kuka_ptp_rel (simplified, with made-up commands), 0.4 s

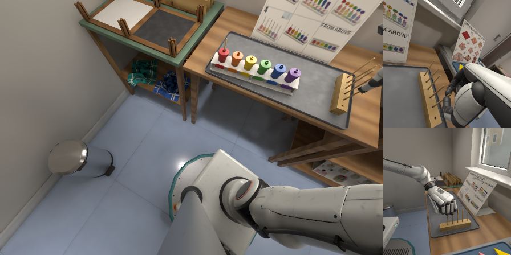R joints 5 0 107 -42 44 36, 646 -110 121, 8 -5 -100, 83 -55 10, 0, tips 24 54 154, 26 77 157, 9 62 96, -14 58 85, -31 57 77. Torso joints 270. Base. Camera -15 192 550, 28 23 -93, 63 -78 0

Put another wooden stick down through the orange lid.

PTP_REL {A1 -1.64, A2 -1.98, A3 -7.09, A4 0.68, A5 10.33, A6 -7.42}
